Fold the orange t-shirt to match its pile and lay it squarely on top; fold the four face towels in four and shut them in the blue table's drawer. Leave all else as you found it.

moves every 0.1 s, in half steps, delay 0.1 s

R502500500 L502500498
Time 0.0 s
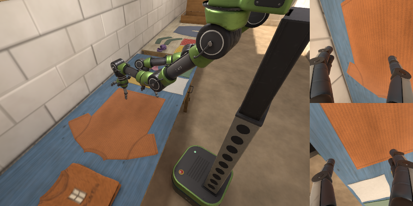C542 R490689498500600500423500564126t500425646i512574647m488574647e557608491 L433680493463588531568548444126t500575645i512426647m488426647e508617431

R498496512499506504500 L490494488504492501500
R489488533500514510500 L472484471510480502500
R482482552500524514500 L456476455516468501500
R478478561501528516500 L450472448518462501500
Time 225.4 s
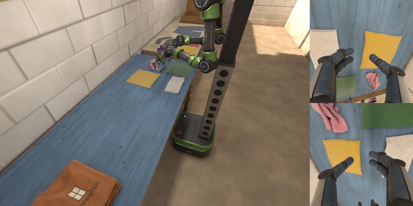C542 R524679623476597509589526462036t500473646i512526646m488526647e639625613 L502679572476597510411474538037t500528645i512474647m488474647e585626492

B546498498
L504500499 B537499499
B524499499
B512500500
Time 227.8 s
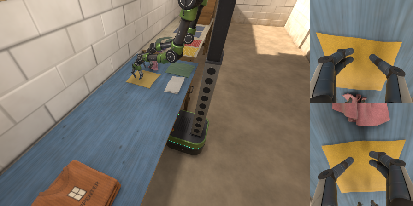C542 R480711639500600499591500458036t500473646i512526646m488526647e578627622 L457711589501600499409501542037t500528645i512474647m488474647e537626531

hold
hold
hold
hold
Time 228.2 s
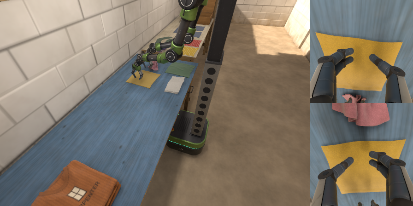C542 R481710639500600500590500457036t500473646i512526646m488526647e577627622 L457711588500600500409501542037t500528645i512474647m488474647e537626531

R502518498 L502516500
R505534497500500502500 L504530499
R507546497 L507544497502502500500
R507548497 L507546497
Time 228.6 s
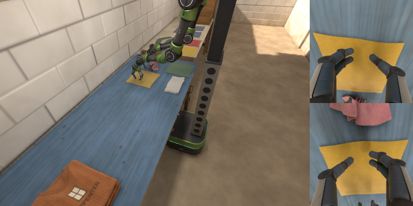C542 R481715638500600500590500457036t500473646i512526646m488526647e576627622 L457715588500600500409500542037t500528645i512474647m488474647e536626532

R506546499 L507548497
R507544497 L506544499
R506536499 L504536499500500502500
R504528499 L502526498
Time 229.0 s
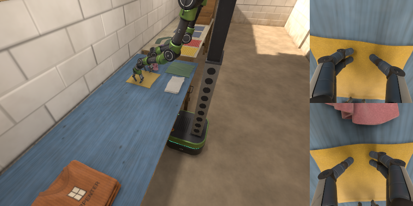C542 R482722638500600500590500457036t500473646i512526646m488526647e573626622 L458722588500600500410500543037t500528645i512474647m488474647e534625534

R502520500 L502522498
R500516498 L502518498
R502512498 L502512500
hold
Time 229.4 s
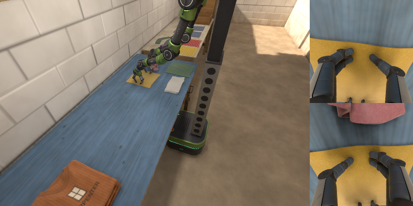C542 R482725638500600500590500457036t500473645i512526646m488526647e571625622 L458725588500600500410500543036t500527645i512474647m488474647e532624535

Ri500500501
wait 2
Rt500505500i500495500m500495500 Lt500496500i500505500m500505500
hold
Rt500505500i500495500m500495500 Lt500496500
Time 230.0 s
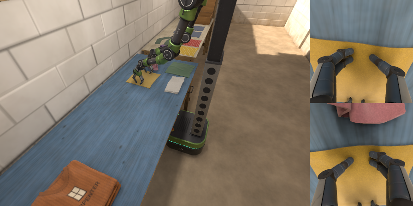C542 R482725638500600500590500457032t500475645i512524646m488524647e571625622 L458725588500600500410500543033t500526645i512476646m488475646e532624535

Rt500505500i500495500m500495500 Lt500496500i500505500m500505500
Rt500505500m500495500 Lt500496500
Rt500505500i500496500 Lt500496500i500504500m500504500
Rt500505500i500496500m500495500 Lt500496500i500504500m500504500
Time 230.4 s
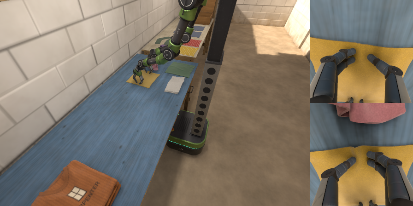C542 R482725638500600500590500457022t500480646i512520646m488520646e571625622 L458725588500600500410500543024t500522645i512480646m488480646e532624535

Rt500505500i500496500m500495500 Lt500496500i500504500m500504500
Rt500505500i500495500m500495500 Lt500496500i500504500m500504500
Rt500505500i500495500m500495500 Lt500496500i500504500m500504500
R504508501t500505500i500495500m500495500 Lt500496500i500504500m500504500
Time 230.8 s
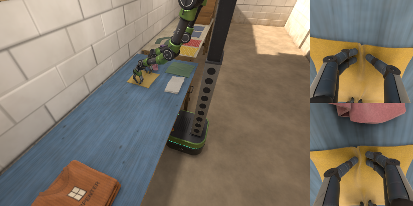C542 R482725638500600500590500457013t500486645i512516647m488516647e571625622 L458725588500600500410499543016t500517645i512484646m488484646e532624535

Rt500505500i500495500m500495500 Lt500496501i500504501m500504501
Rt500505500i500495500m500495500 Lt500496501i500504501m500504501
Rt500506500i500495500m500494500 Lt500496500i500504500m500504500
Rt500501500i500494500m500494500 Lt500494500i500506500m500505500
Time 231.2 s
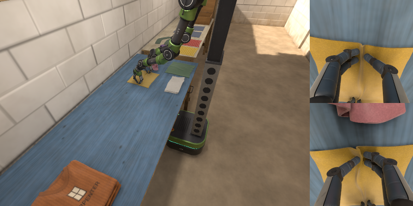C542 R482725638499600500590500457006t500489646i512512647m488513647e571625622 L458725588499600500410499543008t500513646i512488647m488488647e532624535

Rt500501499i500494499m500493499 Lt500494500m500505500
Ri500493499m500497499 Lt500494500i500505500m500505500
Ri500493499 Lt500499499i500506499m500506499
Li500507499m500507499
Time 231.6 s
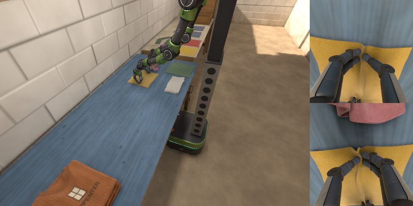C542 R482725638499600500590500457003t500489646i512508647m488509647e571625622 L458725588499600500410499543002t500511647i512492648m488491647e532624535

Rt500504499i500498499m500497499 Li500507499m500507499
Rt500508497i500495497m500494498 Lt500496499i500503499m500502499
Rt500512495i500492496m500491497 Lt500492497i500505497m500504497
Rt500512494i500491496m500490496 Lt500487495i500508496m500507496
Lt500486494i500510495m500510496
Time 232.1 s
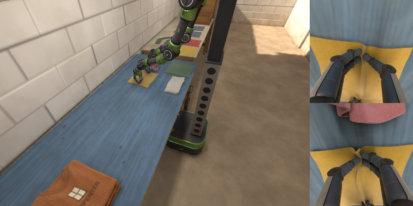C542 R482725638499600500590500457000t500491645i512507646m488507646e571625622 L458725588499600500410499543001t500511646i512494647m488493647e532625535

hold
hold
R506492501 L505492497
R506478499 L505478497i500509496
R506464499m500493497 L505466497
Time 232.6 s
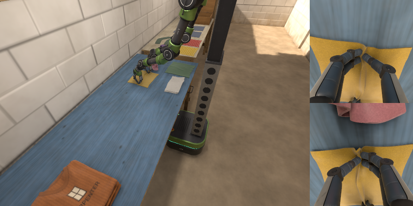C542 R482724638500600500590500457000t500491645i512506646m488506646e573626622 L458724588500600500410500543000t500510646i512494647m488494647e534625534

R504458499 L505458497
R507456497 L507456497
R507456497 L507456497
R509456497502498502500 L509458495502500502500
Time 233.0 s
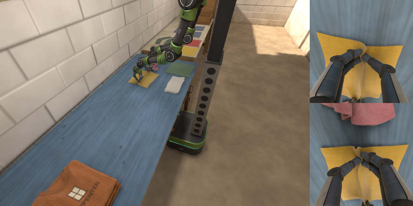C542 R483717638500600500590500457000t500491645i512506646m488506646e578627622 L459717588500600500410500543000t500510646i512494647m488494647e538626531

R510458498501498504500 L513456494
R513458496503498505500 L517456493501498504500
R515456494503498505500 L517454493501496504500
R513456496503496505500 L517456493503496507500
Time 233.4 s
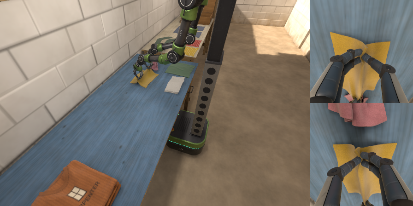C542 R484709637497600501591503458000t500491645i512506646m488506646e584628621 L461709587498600501409498542000t500510646i512494647m488494647e543628527

R513456496501496506500 L517458493
R513458496501498506500 L518458491503498507500
R513456496501498504500 L518458491
R515456496503498505500 L518456491501496506500
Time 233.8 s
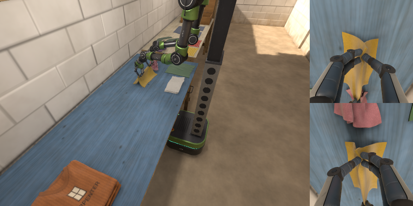C542 R486701637494600502591506460000t500491645i512506646m488506646e590629620 L463701586494600503409494541000t500510646i512494647m488494647e549629523

R513456496503498505500 L517456493501496504500
R515458496503498505500 L517456493503496505500
R513462494503496507500 L517460493503498507500
R522482491503498509500 L524482490503500509500
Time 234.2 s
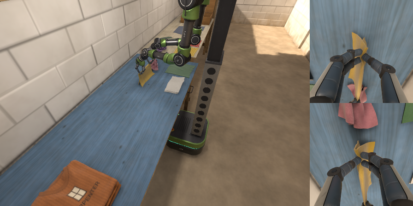C542 R488693636491600504592510461000t500491645i512506646m488506646e595629620 L466693584491600504408490539000t500510646i512494647m488494647e553629519

R530508487504498511500 L530508487504500511500
R537526486504500513500 L537528484506500513500
R539532484506500515500 L539534484506500513500
R539534484506500515500 L539534484506500515500
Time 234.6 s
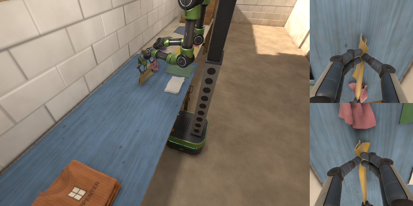C542 R493694634485599506591516463000t500491645i512506646m488506646e604629619 L471694582485599507409483538000t500510646i512494647m488494647e559629514

R539534484506500515500 L539534484506500515500
R541534484506500513500 L541532482506500515500
R543532482506500513500 L543530482506500513500
R546530481506500513500 L546530481506500513500
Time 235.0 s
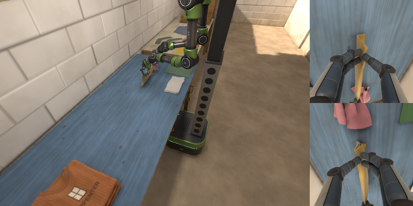C542 R499699632476597510589526463000t500491645i512506646m488506646e612628619 L477699580476597510411474537000t500510646i512494647m488494647e565628507

R546530481506500515500 L546530481506500513500
R545528483506500515500 L546530481506500513500
R545530483506500513500 L546530481506500513500
R545530483504500513500 L546530481506500513500
